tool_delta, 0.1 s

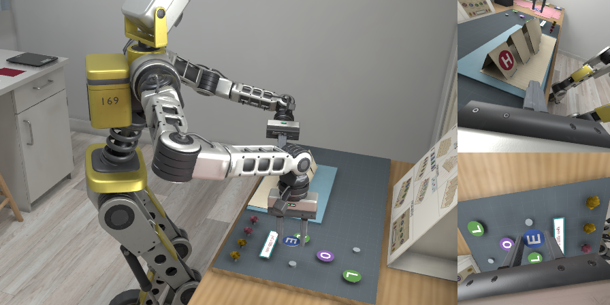R 174 739 1050, 5 100 -4, -97 5 22, 41. L 198 766 1576, -11 47 -88, -99 0 12, 0. Base. Camera 817, 1 44 90, 100 -3 0

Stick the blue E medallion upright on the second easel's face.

R455521488509508503495 L500500500 B500500500
